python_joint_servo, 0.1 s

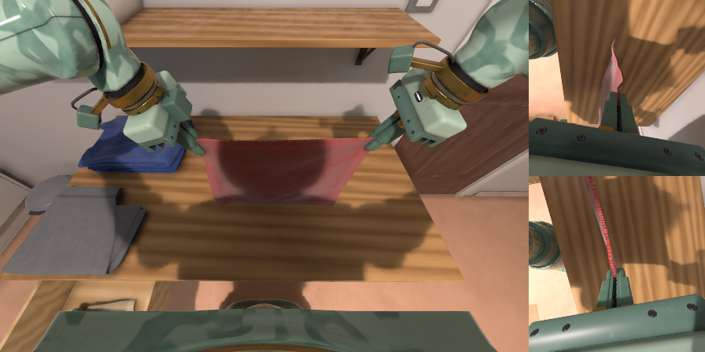R joints 85 61 -58 126 -119 110 -62, 419 -212 1073, 16 31 -94, 99 -2 16, 3. L joints 100 50 -77 127 125 -98 18, 411 129 1070, 15 -31 -94, 99 3 15, 3. Torso joints 312. Base. Head 0 54. Camera 149 0 1337, 58 0 -81, 0 -100 0
right.servo_j([1.476, 1.072, -1.006, 2.197, -2.076, 1.913, -1.080])
right.gripper.move(0.003)
left.servo_j([1.747, 0.876, -1.336, 2.219, 2.182, -1.709, 0.319])
left.gripper.move(0.003)
torso.move(0.312)
base.move(0.000, 0.000, 0.000)
head.move(-0.001, 0.950)

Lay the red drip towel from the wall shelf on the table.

right.servo_j([1.465, 1.082, -1.006, 2.219, -2.077, 1.906, -1.072])
right.gripper.move(0.000)
left.servo_j([1.743, 0.878, -1.342, 2.239, 2.174, -1.706, 0.333])
left.gripper.move(0.000)
